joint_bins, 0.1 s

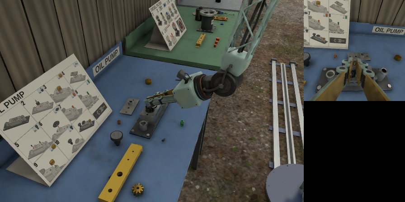R joints -31 48 121 -134 48 -10, 868 291 98, 83 -13 -55, -15 -99 0, 10. Torso joints 143. Camera 581 1038 700, 28 -75 -60, -94 -35 -1

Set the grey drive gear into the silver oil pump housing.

128 129 128 128 128 129 0 128
